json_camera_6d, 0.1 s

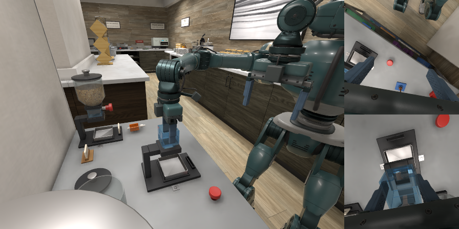R -11 66 521, -2 90 44, 33 42 -85, 58. L 262 -20 418, -1 90 44, 66 33 -67, 110. Base. Camera 461, 1 -90 -44
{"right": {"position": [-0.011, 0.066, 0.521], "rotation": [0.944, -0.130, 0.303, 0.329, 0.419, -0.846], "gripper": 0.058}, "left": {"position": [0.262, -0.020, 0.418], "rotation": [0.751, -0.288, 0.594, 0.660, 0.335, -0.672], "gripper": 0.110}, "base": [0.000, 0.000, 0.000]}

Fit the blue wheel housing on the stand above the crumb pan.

{"right": {"position": [-0.011, 0.073, 0.524], "rotation": [0.944, -0.130, 0.303, 0.329, 0.419, -0.846], "gripper": 0.053}, "left": {"position": [0.262, -0.020, 0.418], "rotation": [0.751, -0.288, 0.594, 0.660, 0.335, -0.672], "gripper": 0.110}, "base": [0.000, 0.000, 0.000]}
